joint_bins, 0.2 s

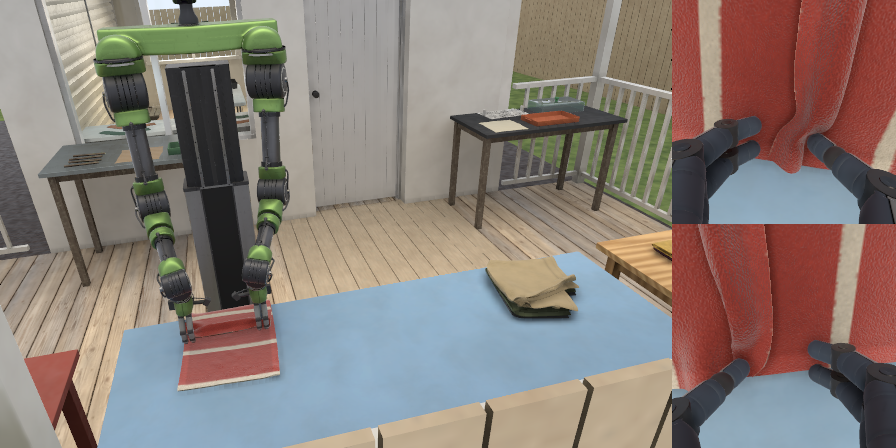R joints -12 3 71 7 -109 13, 402 -141 834, 9 0 -100, 100 0 9, 50, tips 0 -39 145, 12 29 147, -12 29 147. L joints -19 5 69 11 -108 19, 401 96 834, 9 0 -100, -100 0 -9, 40, tips 0 29 146, 12 -28 147, -12 -28 147. Torso joints 820. Base. Camera 1739 72 1857, -87 19 -45, 23 97 -4

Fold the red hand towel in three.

128 128 129 128 128 128 102 128 129 128 128 128 128 128 128 128 128 128 128 128 129 128 88 128 128 128 128 128 128 128 128 128 128 128 128 128
